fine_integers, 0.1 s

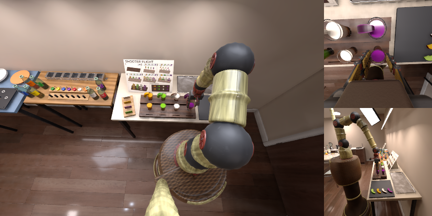R 383 -235 123, 0 0 -100, -40 -92 0, 48. Camera 34 165 1034, 41 -16 -90, -37 -93 0
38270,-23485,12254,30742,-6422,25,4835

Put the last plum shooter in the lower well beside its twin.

38261,-23314,11992,30740,-6422,38,4372
